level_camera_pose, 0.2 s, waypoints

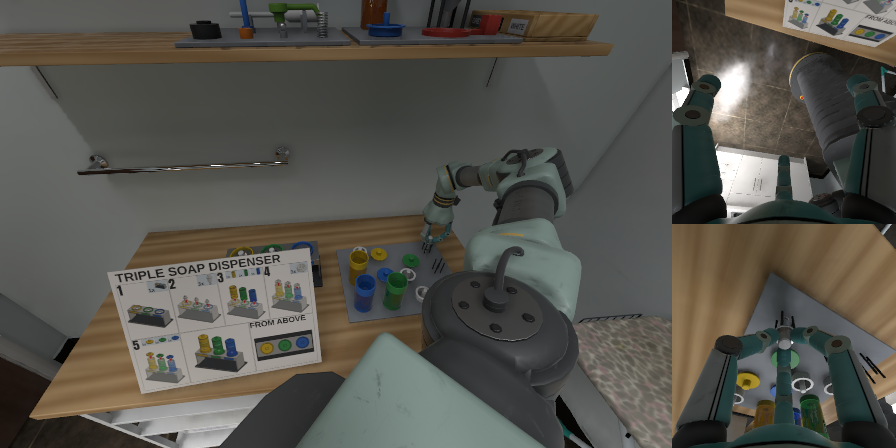R 323 616 627, 0 100 0, 12 0 -99, 16, tips 0 -16 147, 15 9 147, -13 7 146. L -402 210 68, 0 100 0, 65 0 76, 142, tips 0 82 147, 71 -41 147, -71 -41 147. Base. Head -50 41. Camera 693, 0 66 75, 100 0 0
R581654407500600500512500401016t500500500i500500500m500500500 L400552267500600500565500576142t500500500i500500500m500500500 B500500500 E500500

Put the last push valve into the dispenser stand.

R581654407500600500512500401000t500503500i496497500m502500500
